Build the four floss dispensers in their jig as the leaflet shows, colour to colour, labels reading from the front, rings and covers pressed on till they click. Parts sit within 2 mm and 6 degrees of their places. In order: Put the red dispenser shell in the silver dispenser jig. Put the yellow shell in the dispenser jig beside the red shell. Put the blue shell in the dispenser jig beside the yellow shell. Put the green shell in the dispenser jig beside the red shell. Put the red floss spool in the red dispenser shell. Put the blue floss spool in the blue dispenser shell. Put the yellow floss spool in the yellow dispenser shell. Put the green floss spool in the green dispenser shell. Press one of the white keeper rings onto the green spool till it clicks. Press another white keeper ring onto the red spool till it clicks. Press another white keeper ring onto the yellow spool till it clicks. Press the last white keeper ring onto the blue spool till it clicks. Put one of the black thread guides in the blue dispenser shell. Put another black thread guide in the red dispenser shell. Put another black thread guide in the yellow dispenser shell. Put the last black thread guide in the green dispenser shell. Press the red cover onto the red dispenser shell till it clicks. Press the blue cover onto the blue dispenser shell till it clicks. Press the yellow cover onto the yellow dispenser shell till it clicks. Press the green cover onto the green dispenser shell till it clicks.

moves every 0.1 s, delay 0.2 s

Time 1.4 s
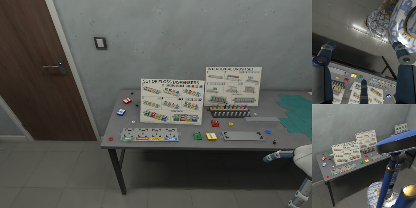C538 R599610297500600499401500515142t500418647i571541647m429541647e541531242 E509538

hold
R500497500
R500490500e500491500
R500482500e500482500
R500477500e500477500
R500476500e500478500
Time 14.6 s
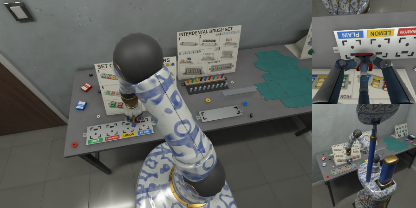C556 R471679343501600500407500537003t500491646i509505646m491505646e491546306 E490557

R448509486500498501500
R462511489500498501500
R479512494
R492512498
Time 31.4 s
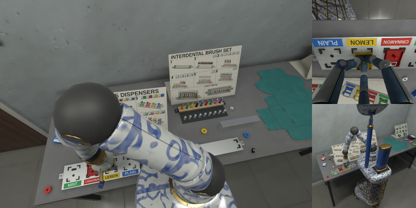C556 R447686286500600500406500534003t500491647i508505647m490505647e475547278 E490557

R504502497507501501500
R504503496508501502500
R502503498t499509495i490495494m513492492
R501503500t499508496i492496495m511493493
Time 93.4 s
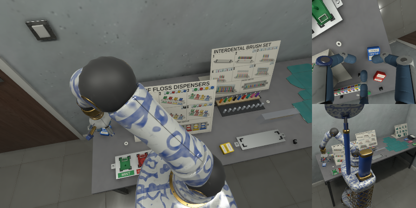C556 R441672326500600500429500570040t500472632i524514633m475514633e481547291 E490557

hold
R501500507500501500500
R503499516500503500500
R505499529500505500500
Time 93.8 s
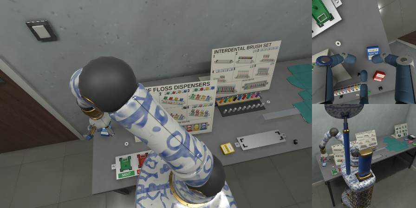C556 R441672326500600500429500570040t500472632i524514633m475514633e481547292 E490557

R507499540500506500500
R510500552500508500500
R511501561500510500500
R511504564500510500500
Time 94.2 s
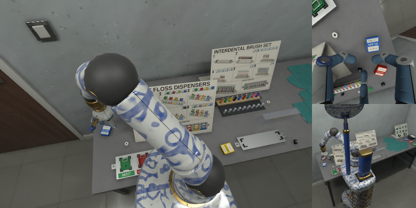C556 R442672338500600500433500575040t500472632i524514633m475514633e481549298 E490557

R511508564501510501500
R512512564501510501500
R512515563501510500500
R511518562501510500500
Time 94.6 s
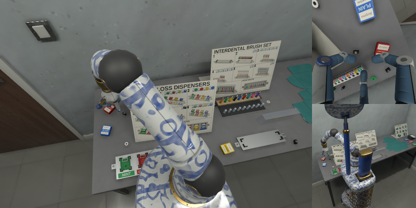C556 R447674364500600499445501584040t500472632i524514633m475514633e482559312 E490557

R510520560501509501500
R509518551501508501500
R507516540501507501500
R503511526
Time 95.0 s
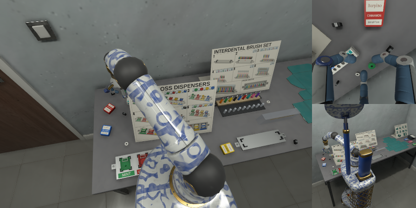C556 R452681391501600499458501591040t500472632i524514633m475514633e484578328 E490557

R502507516501502500500
R501503508
hold
R499500500501500501500
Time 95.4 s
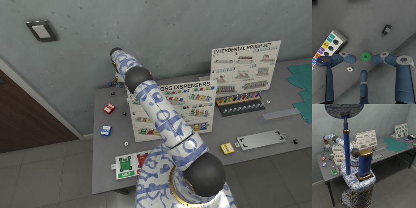C556 R454686404501600499464501593040t500472632i524514633m475514633e487594336 E490557

hold
hold
hold
hold
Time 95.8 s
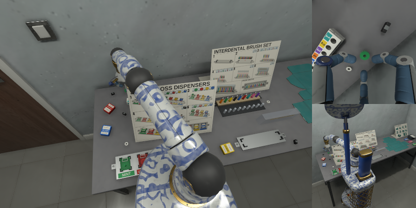C556 R454686404500600500465500594040t500472632i524514633m475514633e487595336 E490557

R499507499
R498515499
R498517500
R500514500
R500510500
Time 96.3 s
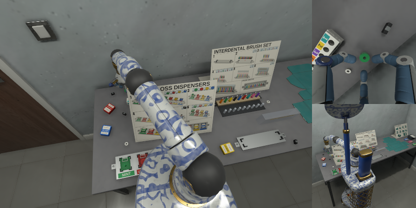C556 R453690404500600500465500594040t500472632i524514633m475514633e487597336 E490557

R500507500
hold
hold
R500500500
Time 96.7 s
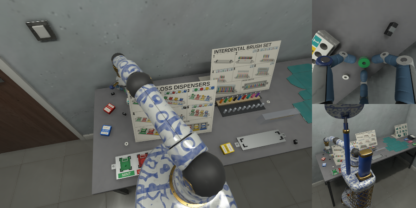C556 R453694404500600500465500594040t500472632i524514633m475514633e487601337 E490557

hold
Rt500503500i498499500m503499500
Rt500505500i496498500m505498500
Rt500505500
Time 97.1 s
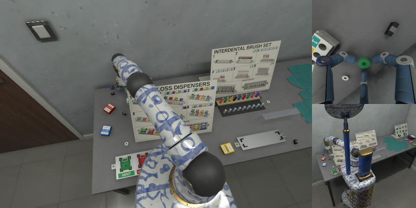C556 R453695404500600500465500594040t500472632i524514633m475514633e487601337 E490557

Rt500504500i496498500m504497500
Ri496497500m504497500
Rt500502500i496497500m504497500
Rt500503500i496497500m504497500
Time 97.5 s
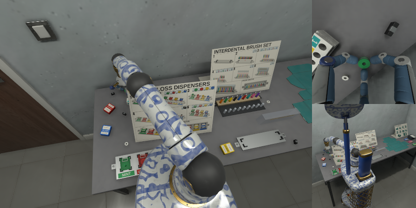C556 R453695404500600500465500594031t500477632i521512633m480512633e487601337 E490557

Rt500503500i496498500m505497500
Rt500504500i495498500m505498500
Rt500500499i498499498m502499498
Rt500502498i495498496m505498496
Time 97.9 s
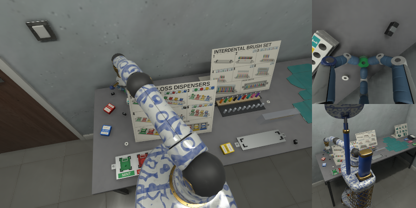C556 R453695404500600500465500594022t500480633i517509633m484509633e487601337 E490557

Rt500503497i494497495m506497495
R500499500
R500492500
R500483499
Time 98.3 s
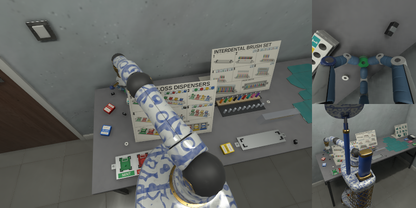C556 R453695404500600500465500594022t500480632i517509633m484509633e487601337 E490557

R499473493500499499500
R497468485500496499500
R494475466500491500500e489450477
R492487447499486500500
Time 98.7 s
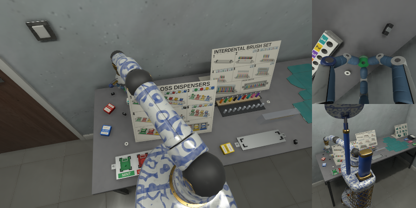C556 R453688403500600500464500593022t500480632i517509633m484509633e486594335 E490557

R492494437499484499500
R493497436499483499500
R495499436499483500500
R495500435499483500500
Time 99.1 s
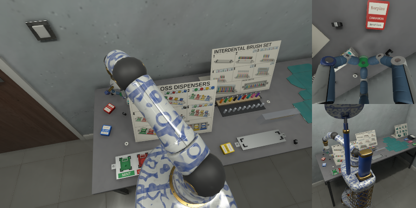C556 R450681384500600501448499585022t500480632i516509633m484509633e482573324 E490557

R495500435499483499500
R495501436499484499500
R496501436499484499500
R496500436499484499500
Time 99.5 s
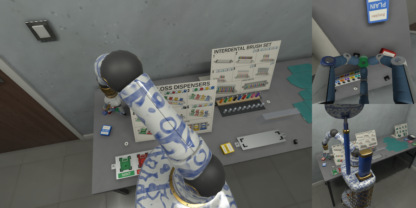C556 R448681356500600501428499569022t500480632i516509633m484509633e481558311 E490557

R496500436499483499500
R495501437499484500500
R496500446500486500500
R497500458500489500500
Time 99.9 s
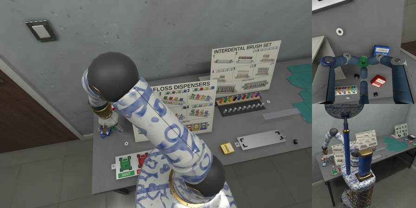C556 R446681328500600500413500550022t500480632i516509633m484509633e480550298 E490557

R498500472499493499500
R499500484499496499500
R500500492499498500500
hold
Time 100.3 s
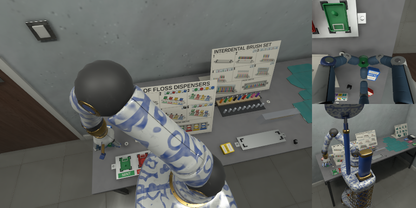C556 R445681310500600501406500535022t500480632i516509633m484509633e479547290 E490557

hold
hold
hold
hold
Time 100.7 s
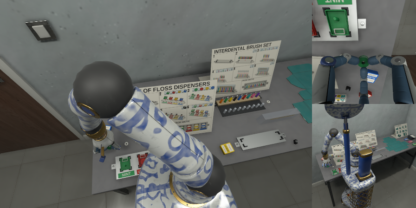C556 R445681308500600500406500533022t500480632i516509633m484509633e479547289 E490557

B501496500
B502484500
B503471500
B504464499
B504468499
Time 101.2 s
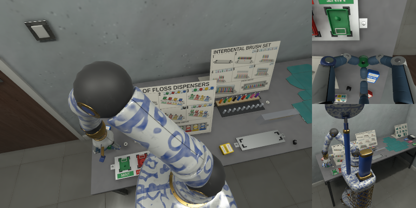C556 R445681308501600500406501533022t500480632i516509633m484509633e480547289 E490557

B502481500
hold
hold
hold
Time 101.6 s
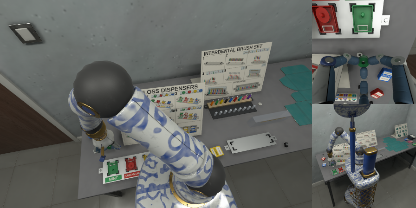C556 R444681308500600500406500533022t500479632i516509633m484509633e478547288 E490557

hold
hold
R500500499
R502499495
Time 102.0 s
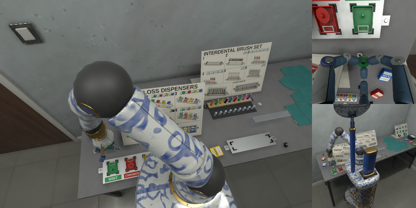C556 R445681308500600500406500533022t500479632i516509633m484509633e479547289 E490557

R503497489
R505496479
R507496471
R508498462
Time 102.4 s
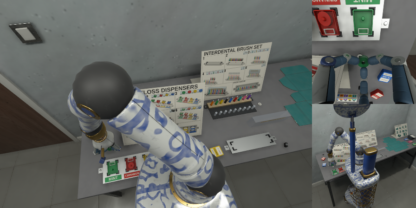C556 R445681305500600500406500533022t500479632i516509633m484509633e480546287 E490557

R510502457
R509507463
R506512474
R503513486
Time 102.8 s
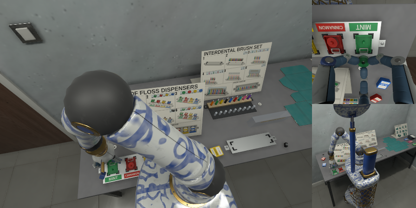C556 R449680290500600500406500533022t500479632i516509633m484509633e480543278 E490557

R501510494
R501506499
R500502500
hold
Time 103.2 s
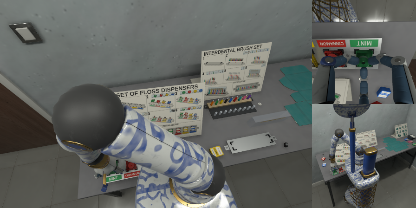C556 R451685283500600500406500533022t500479632i516509633m484509633e477545275 E490557

hold
R499500501
R498502502
R499505502
R500507501
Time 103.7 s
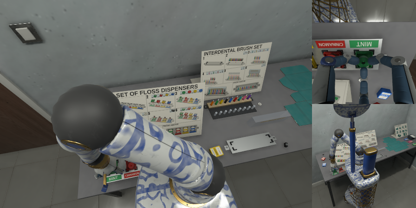C556 R451685283500600500406500533022t500479632i516509633m484509633e476546275 E490557

R500507500
R500507500
R500507500
R500506500t500503499i494496496m505496496
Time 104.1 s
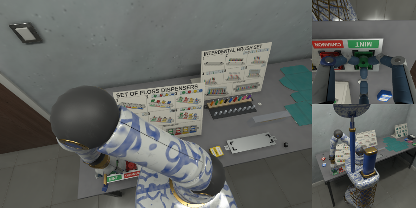C556 R450688283500600500406500533022t500479632i516509633m484509633e474548276 E490557

R500503500500500501500
hold
hold
hold
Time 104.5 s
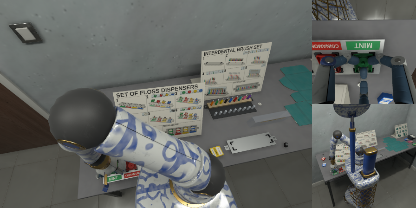C556 R450691283500600500406500533022t500479633i516509632m484508633e473550277 E490557

hold
hold
hold
R501499500
hold
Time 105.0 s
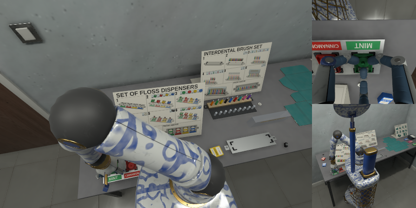C556 R450691283500600500406500533022t500479633i516508632m484508632e473550277 E490557

hold
hold
Rt500502499i497498499m503498499
Rt500501500i499500500m501500500
Rt500499500i501501500m499501500
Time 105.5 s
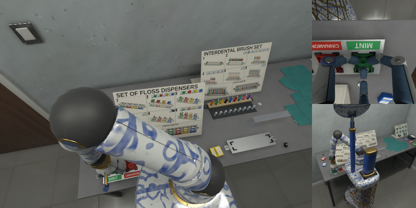C556 R450690283500600500406500533022t500479633i516508632m484508632e473549277 E490557

Rt500498500i502501500m498501500
Rt500497500i503501500m497501500
Rt500495500i505503500m494503500
Ri505503500m495504500
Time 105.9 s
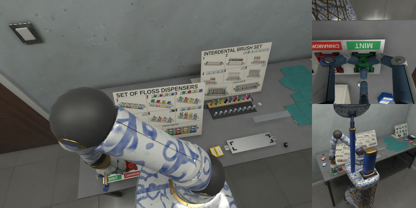C556 R450690283500600500406500533025t500478633i518509633m483509633e473549277 E490557

Rt500498500m496503500
hold
Ri500501500m499501500
R500496501
